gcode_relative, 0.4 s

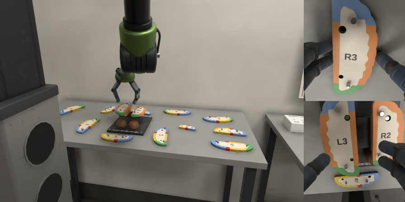R 567 -24 129, 1 -2 -100, 2 -100 2, 64, tips 0 -41 145, 12 40 147, -12 40 147. L 450 398 17, -1 0 -100, 100 1 -1, 56, tips 0 37 145, 12 -36 146, -12 -36 147. Base. Camera -372 -348 452, 93 20 -32, 21 -98 0

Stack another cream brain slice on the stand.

T1 G91 G1 X-49.9 Y-94.0 Z-7.6 A0.3 B0.2 C3.0 S73.0
T1 M100 (thumb) 0.0 -3.9 1.0
T1 M100 (index) 0.0 4.4 -0.1
T1 M100 (middle) 0.0 4.4 -0.1
T2 G91 G1 X-0.4 Y-0.9 Z7.2 A0.0 B0.0 C0.0 S38.8
T2 M100 (thumb) 0.0 -8.8 -1.6
T2 M100 (index) 0.0 5.1 -1.3
T2 M100 (middle) 0.0 5.0 -1.3
